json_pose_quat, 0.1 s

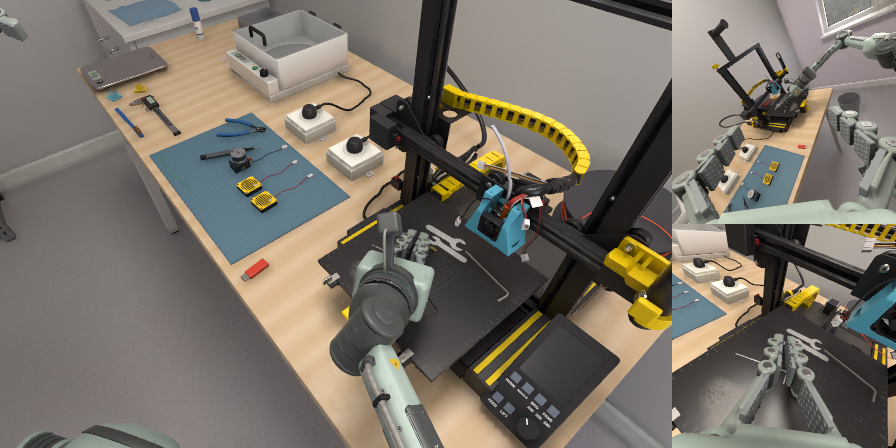R 573 -401 124, 90 -9 -43, -10 -100 0, 5. L 478 93 385, 2 -97 -25, -97 4 -25, 116. Camera 167 -421 599, 64 22 -74, 29 -96 -4
{"right": {"position": [0.573, -0.401, 0.124], "rotation": [0.026, 0.846, -0.041, 0.531], "gripper": 0.005}, "left": {"position": [0.478, 0.093, 0.385], "rotation": [0.367, 0.489, -0.622, 0.489], "gripper": 0.116}}

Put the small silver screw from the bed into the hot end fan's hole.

{"right": {"position": [0.564, -0.406, 0.144], "rotation": [0.052, 0.840, -0.076, 0.534], "gripper": 0.000}, "left": {"position": [0.478, 0.094, 0.385]}}
